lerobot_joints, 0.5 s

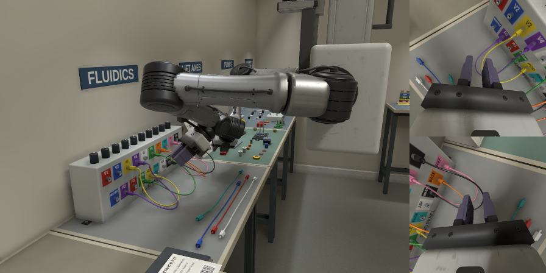R joints 93 26 -125 125 47 -106 -15, 449 -192 130, 53 -56 -63, -80 -57 -17, 22. L joints 96 22 -117 122 54 -109 -33, 469 144 183, 56 55 -62, 70 -71 1, 22. Torso joints 403. Base. Camera 52 976 494, 35 -90 -25, -93 -36 -2
{"right_j1.pos": 93.3, "right_j2.pos": 26.1, "right_j3.pos": -124.6, "right_j4.pos": 124.9, "right_j5.pos": 47.4, "right_j6.pos": -106.2, "right_j7.pos": -15.5, "right_grip.pos": 24, "left_j1.pos": 96.4, "left_j2.pos": 21.6, "left_j3.pos": -117.0, "left_j4.pos": 122.2, "left_j5.pos": 53.5, "left_j6.pos": -109.5, "left_j7.pos": -32.9, "left_grip.pos": 24, "t1.pos": 403.3, "forward.pos": 0.0, "left.pos": 0.0, "turn_left.pos": 0.0}

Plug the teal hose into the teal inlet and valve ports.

{"right_j1.pos": 91.3, "right_j2.pos": 24.1, "right_j3.pos": -130.2, "right_j4.pos": 119.8, "right_j5.pos": 72.3, "right_j6.pos": -109.0, "right_j7.pos": 5.9, "right_grip.pos": 37, "left_j1.pos": 95.3, "left_j2.pos": 14.3, "left_j3.pos": -128.5, "left_j4.pos": 118.7, "left_j5.pos": 74.5, "left_j6.pos": -108.9, "left_j7.pos": -0.3, "left_grip.pos": 38, "t1.pos": 403.9, "forward.pos": 0.0, "left.pos": 0.0, "turn_left.pos": 0.0}
